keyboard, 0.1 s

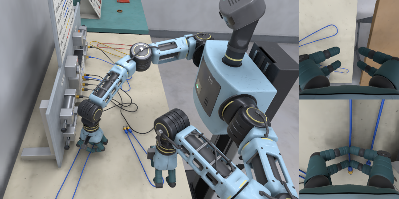R -147 838 634, 0 100 0, -99 0 16, 0, tips 19 -5 110, 19 7 110, -19 8 110, -19 -6 111. L 101 653 415, 0 100 0, 12 0 -99, 35, tips 19 26 110, 19 -26 110, -19 -26 111, -19 26 110. Base. Camera 842, 7 65 76, 99 -11 0

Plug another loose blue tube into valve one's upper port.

R> d3 r23 thumb 0 3 -5 index 0 -4 -8 middle 0 -5 -7 ring 0 4 -7 L> x1
